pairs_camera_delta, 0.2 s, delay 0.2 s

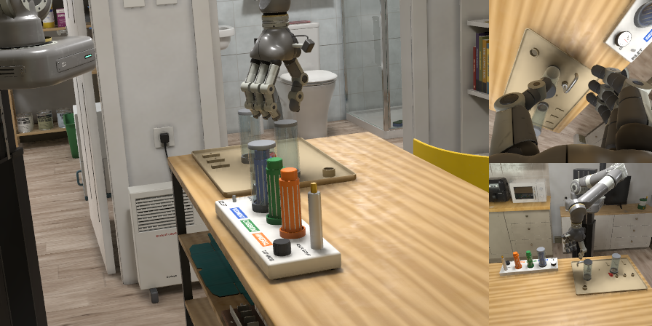R 80 -129 1839, 6 97 23, -72 21 -66, 69, tips 0 -47 176, 30 45 178, 0 45 178, -30 45 178. Base. Camera 534, -7 -97 -25

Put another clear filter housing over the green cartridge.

position x=+14 y=-22 z=+73 rotation rx=-0.4 ry=-11.8 rz=-3.1 grip=+1 thumb thumb_x=+0 thumb_y=+0 thumb_z=+0 index index_x=+0 index_y=+0 index_z=+0 middle middle_x=+0 middle_y=+0 middle_z=+0 ring ring_x=+0 ring_y=+0 ring_z=+0 | base forward=+0 left=+0 turn_left=+0.0
